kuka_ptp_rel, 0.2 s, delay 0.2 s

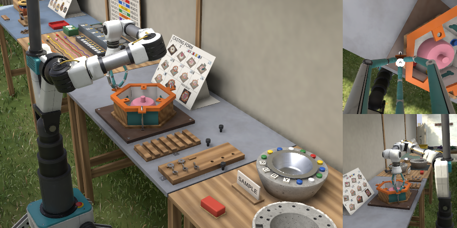R joints 112 27 -96 114 -74 86 -2, 376 7 142, 0 0 -100, -3 -100 0, 23, tips 0 -17 199, 16 9 199, -15 10 199. Torso joints 309. Base. Camera -581 -1978 1138, 48 74 -47, 84 -55 -1

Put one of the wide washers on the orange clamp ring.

PTP_REL {A1 -0.09, A2 0.00, A3 -0.03, A4 0.03, A5 -0.10, A6 -0.04, A7 0.03}
GRIP(7.4)
SET_index({index_x -1.1, index_y -1.0, index_z -0.2})
